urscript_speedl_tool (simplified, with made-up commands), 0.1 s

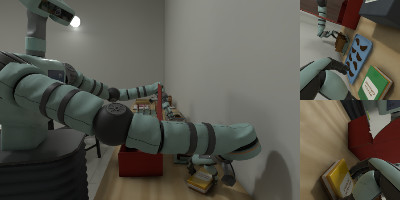R 159 319 521, 21 91 36, -77 -7 63, 56, tips 13 5 104, 18 73 105, 3 73 105. L 119 267 1070, 43 90 -3, -7 6 100, 81, tips 13 10 103, 18 -89 104, 3 -89 105. Base. Camera 347, 0 15 99, 100 1 0

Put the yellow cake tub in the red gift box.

right: speedl(in_tool([0.001, 0.000, 0.005, 0.00, 0.00, 0.00]), a=5)
right: rq_move(131)
right: set_thumb([0.000, 0.000, 0.000])
right: set_index([0.000, 0.013, 0.000])
right: set_middle([0.000, 0.025, 0.001])
left: speedl(in_tool([0.001, 0.003, 0.000, 0.00, 0.00, 0.00]), a=5)
left: rq_move(0)
left: set_thumb([0.000, 0.000, 0.000])
left: set_index([0.000, 0.000, 0.000])
left: set_middle([0.000, 0.000, 0.000])
set_base([0.000, 0.000, 0.00])
